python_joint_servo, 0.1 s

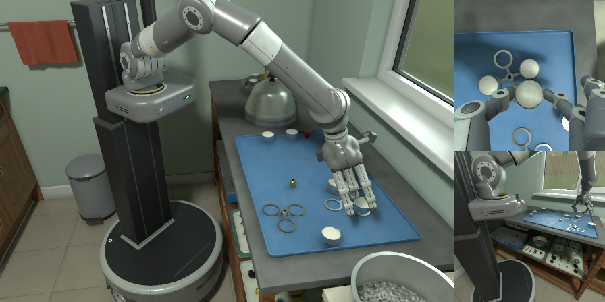R joints 10 54 24 80 -24 38 53, 782 117 886, 27 21 -94, 64 -77 1, 46, tips 0 -36 176, 30 99 174, 0 33 178, -30 101 174. Torso joints 780. Base. Camera 980 -709 1508, -52 66 -54, 79 61 -2
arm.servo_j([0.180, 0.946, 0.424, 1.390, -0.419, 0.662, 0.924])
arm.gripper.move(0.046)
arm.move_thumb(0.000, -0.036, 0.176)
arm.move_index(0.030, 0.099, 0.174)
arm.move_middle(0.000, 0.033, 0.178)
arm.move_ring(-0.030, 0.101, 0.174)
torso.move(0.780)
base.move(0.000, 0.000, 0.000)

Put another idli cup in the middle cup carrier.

arm.servo_j([0.231, 0.947, 0.476, 1.465, -0.422, 0.634, 0.819])
arm.gripper.move(0.031)
arm.move_thumb(0.000, -0.027, 0.174)
arm.move_index(0.030, 0.096, 0.176)
arm.move_middle(0.000, 0.019, 0.174)
arm.move_ring(-0.030, 0.097, 0.175)
base.move(0.000, 0.000, -0.001)
